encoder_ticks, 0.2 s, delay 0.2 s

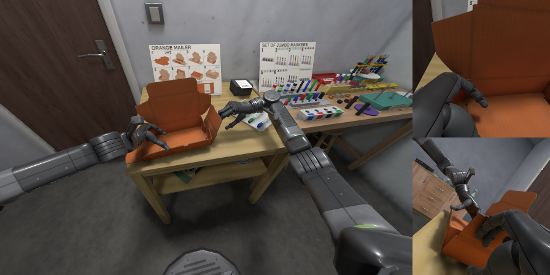R joints 69 31 -29 49 119 -96 -79, 588 -201 884, -4 65 -76, 0 76 65, 39, tips 15 18 124, 23 75 125, 6 69 124, -10 41 66, -21 39 60. L joints 85 45 -86 108 34 -44 113, 589 58 850, 20 -68 -71, -97 -23 -5, 96, tips 30 39 103, 21 -65 126, 3 -125 121, -15 -130 111, -36 -119 90. Torso joints 183. Base. Head -12 36. Camera 158 -20 1267, 68 -17 -71, -21 -98 3
2828,2400,1723,2603,3406,958,1150,39,15,18,124,23,75,125,6,69,124,-10,41,66,-21,39,60,3010,2556,1066,3281,2430,1547,3330,96,30,39,103,21,-65,126,3,-125,121,-15,-130,111,-36,-119,90,183,0,0,2048,1909,2463

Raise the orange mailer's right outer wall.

2840,2346,1686,2634,3358,976,1171,46,15,17,124,24,76,125,6,80,126,-10,41,66,-21,39,60,2989,2546,1067,3282,2377,1541,3345,96,15,36,106,21,-65,126,6,-113,125,-15,-130,111,-36,-119,90,182,0,0,2048,1910,2463
